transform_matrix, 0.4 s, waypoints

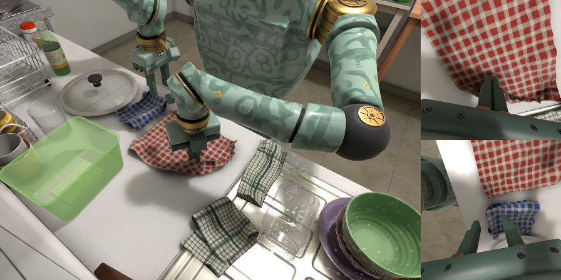R 377 -116 386, -1 0 -100, 100 3 -1, 40. L 482 84 322, 1 0 -100, -84 54 -1, 2. Base. Camera 770 325 810, -55 -37 -75, -58 82 2
right matrix: -0.025 1.000 -0.008 0.377 1.000 0.025 0.005 -0.116 0.005 -0.008 -1.000 0.386; gripper: 0.040
left matrix: -0.538 -0.843 0.006 0.482 -0.843 0.538 0.000 0.084 -0.003 -0.005 -1.000 0.322; gripper: 0.002
base: 0.000 0.000 0.000

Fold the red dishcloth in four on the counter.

right matrix: -0.025 1.000 -0.008 0.376 1.000 0.025 0.005 -0.116 0.005 -0.008 -1.000 0.386
left matrix: -0.537 -0.843 0.006 0.503 -0.843 0.537 -0.001 0.112 -0.003 -0.005 -1.000 0.336
